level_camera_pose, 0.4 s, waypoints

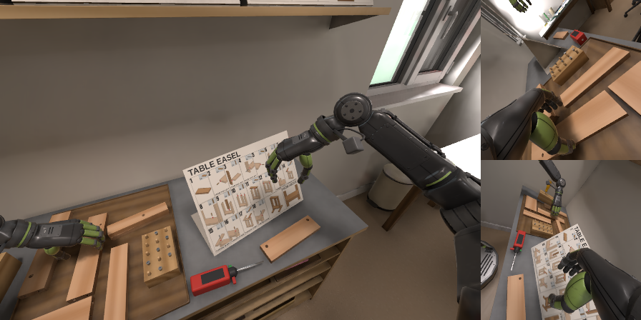R 128 359 381, 1 100 0, -99 1 14, 52, tips 15 14 124, 21 80 126, 4 81 125, -13 80 122, -28 83 109. L -467 567 289, -1 99 14, -92 4 -38, 71, tips 15 -4 124, 21 -89 126, 4 -90 125, -13 -90 122, -28 -92 108. Base. Head -13 38. Camera 635, 0 61 79, 100 0 0
R532590345501600500401501514052t500500500i500500500m500500500r500500500l500500500 L383642322499599514408504462071t500500500i500500500m500500500r500500500l500500500 B500500500 E500500

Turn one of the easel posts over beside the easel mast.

Rt500499501r500501500 L382643326496599516406502465071
